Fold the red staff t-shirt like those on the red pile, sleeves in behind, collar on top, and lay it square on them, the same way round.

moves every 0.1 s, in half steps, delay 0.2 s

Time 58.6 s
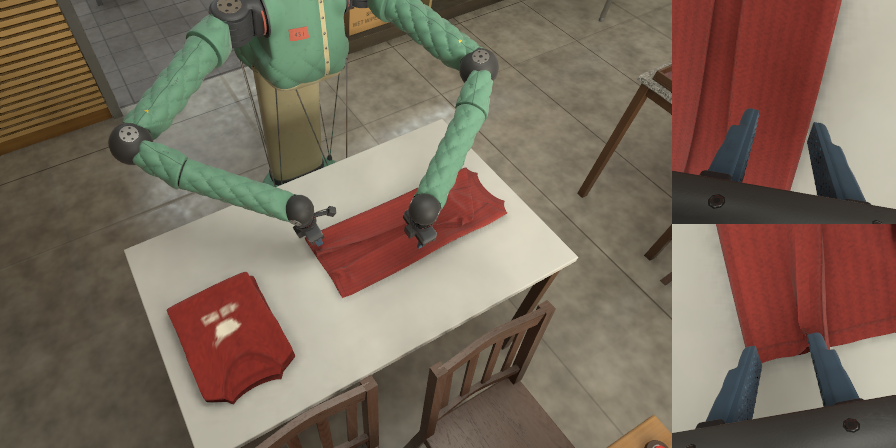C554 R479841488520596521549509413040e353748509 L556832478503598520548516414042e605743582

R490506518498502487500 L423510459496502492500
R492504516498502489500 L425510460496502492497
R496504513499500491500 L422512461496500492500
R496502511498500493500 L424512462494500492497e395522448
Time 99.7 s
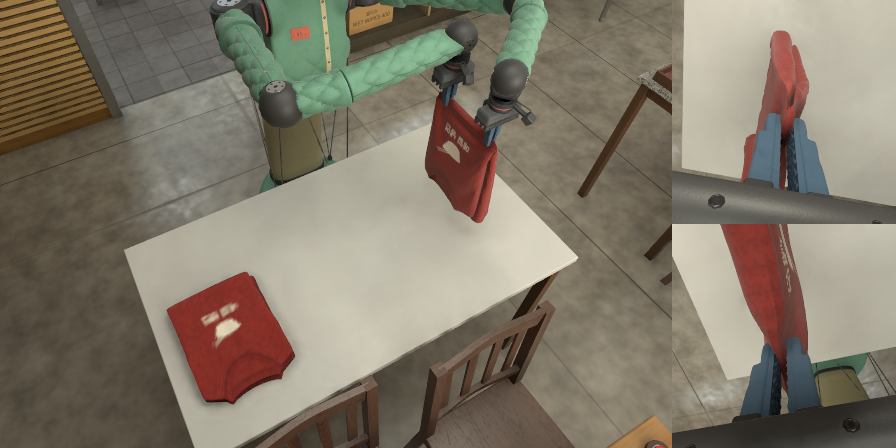C554 R578750546500600500412500453007e460712506 L602750504500600500412501452007e638711624

L496496501
hold
R495496503 L494496500
R493496502 L494494500
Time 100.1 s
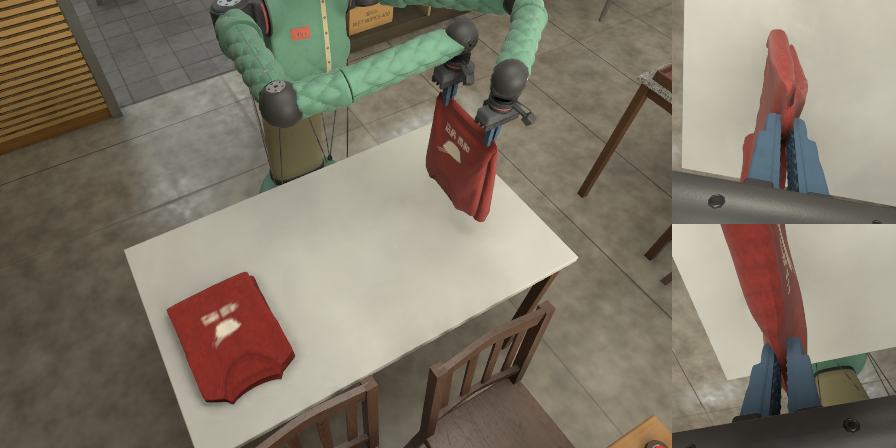C554 R579750546500600500412500453007e460712506 L602751504500600500412501452007e638711624

hold
L496496501
hold
hold
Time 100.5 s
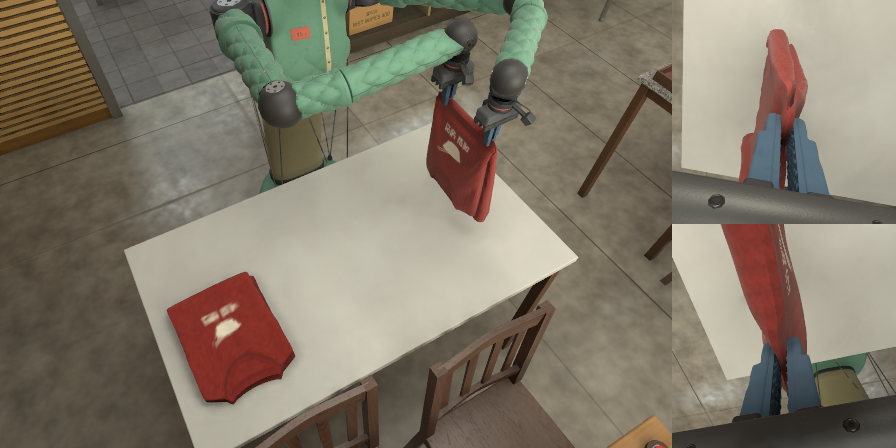C554 R578750546500600500412500453007e459712506 L601750504500600500412501452007e638711624

hold
hold
hold
hold
hold
